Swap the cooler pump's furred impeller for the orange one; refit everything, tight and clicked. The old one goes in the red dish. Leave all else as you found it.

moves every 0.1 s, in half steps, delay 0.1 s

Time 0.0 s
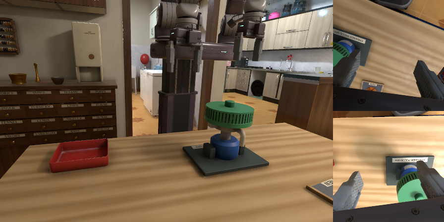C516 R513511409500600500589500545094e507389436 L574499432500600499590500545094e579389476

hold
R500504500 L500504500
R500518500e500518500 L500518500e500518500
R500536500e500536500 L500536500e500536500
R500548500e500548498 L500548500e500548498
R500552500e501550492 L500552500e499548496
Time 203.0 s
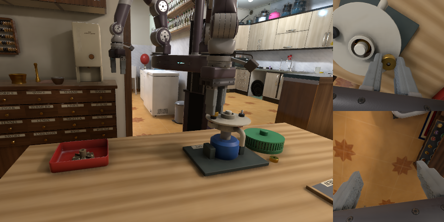C516 R428523519500600500569500428094e456404536 L533538379500600500413500451024e541427422

L502498500500570500500
hold
hold
hold
L502498500500494500510
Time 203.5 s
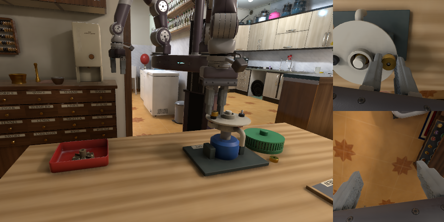C516 R428523519500600500569500428094e456404536 L533538379500600500400500491024e541427422

L502498500500482500509
L500498502500444500500
L500498502498408500500
L500498502498390500500
L500498504500386500500
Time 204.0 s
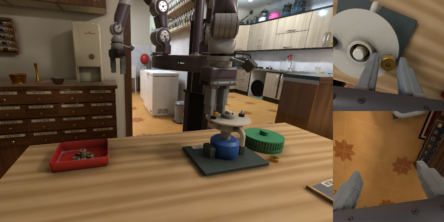C516 R428523519500600500569500428094e456404536 L533538378500600500416500446033e541427422

L500498504500386500500
L500498502500386500500
L500498502500384500500
L500498502502384500500
L500498502500386500500
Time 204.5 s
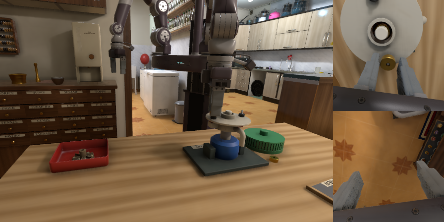C516 R428523519500600500569500428094e456404536 L533538379500600500503500400033e541427422

L502498502500386500500
L500498504500386500500
L500498504500386500500
L500498502500384500500
L500498502500386500500
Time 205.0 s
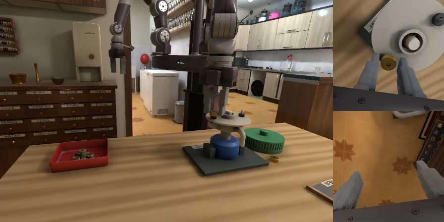C516 R428523519500600500569500428094e456404536 L533538379500600500587500451033e541427423

L502498502500386500500
L500498502500386500500
L500498502500384500500
L500498502500386500500
L500498502500386500500
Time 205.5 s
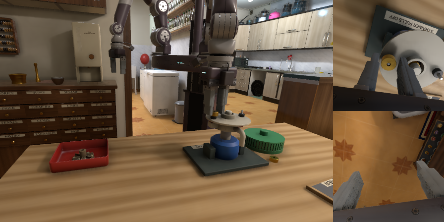C516 R428523519500600500569500428094e456404536 L533538379500600500586500551033e541427422

L500498502500386500500
L500498502500386500500
L502498502498394500467
L502498502498436500500
L500496502500492500500
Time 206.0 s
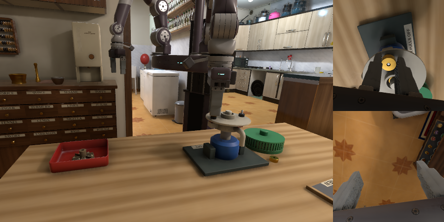C516 R428523519500600500569500428094e456404536 L533538379500600500513500599025e541427422

L500496502500550500500
L500498502500592500500
L500498502500610500500
L500496502500614500500
L500498502500614500500
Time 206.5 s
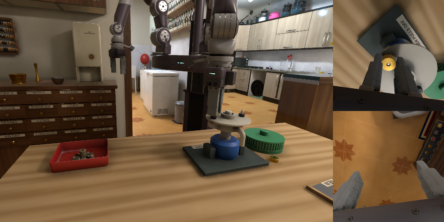C516 R428523519500600500569500428094e456404536 L533538379500600500563500578024e541427422

L500498502500616500500
L500498502500616502500
L500498502500616502500
L500498502500614500500
L500496502500614500500
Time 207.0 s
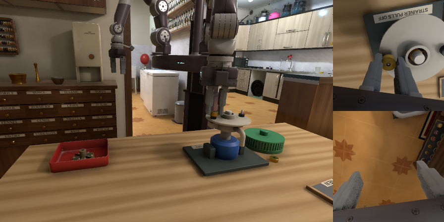C516 R428523519500600500569500428094e456404535 L533538379500600500599500484024e541427422

L500498502500614500500
L500498502500614500500
L500496502500616502500
L500496502500614502500
L500496502500614500500
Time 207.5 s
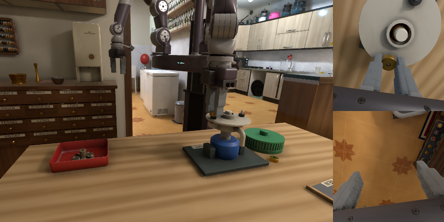C516 R428523519500600500569500428094e456404536 L533538379500600500537500407024e541427422

L500498502500614500500
L500498502500616500500
L500498502500616500500
L500498502500614500500
L500496502500614500500
